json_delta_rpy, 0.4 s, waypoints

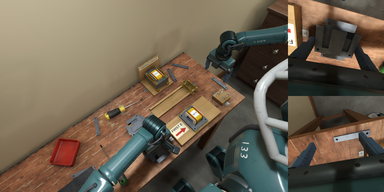R 432 -308 40, 0 0 -100, -100 0 0, 104. L 336 166 36, 0 0 -100, 0 100 0, 96. Base. Camera 143 298 787, 47 -28 -84, -61 -78 -9

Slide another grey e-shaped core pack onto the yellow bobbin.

{"right": {"position": {"x": 0.3, "y": -0.1, "z": 0.2}}, "left": {"position": {"x": -0.7, "y": -0.7, "z": 7.0}, "rotation": {"roll": 0.0, "pitch": 0.0, "yaw": 2.5}, "grip": 0.78}, "base": {"forward": -0.6, "left": -0.2, "turn_left": 0.0}}
